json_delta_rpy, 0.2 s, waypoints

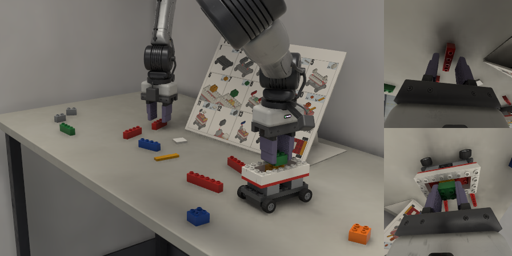R 331 -44 102, 0 0 -100, -70 -72 0, 31. L -46 402 33, 0 0 -100, 97 -25 0, 37. Base. Camera 404 -1137 488, -21 93 -29, 97 22 0

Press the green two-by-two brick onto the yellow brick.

{"right": {"position": {"x": -0.3, "y": 0.0, "z": -4.4}, "rotation": {"roll": 0.1, "pitch": 0.0, "yaw": 0.0}, "grip": 0.00}, "left": {"position": {"x": 0.4, "y": -0.6, "z": -5.5}, "grip": 0.37}, "base": {"forward": -0.1, "left": 0.1, "turn_left": 0.0}}
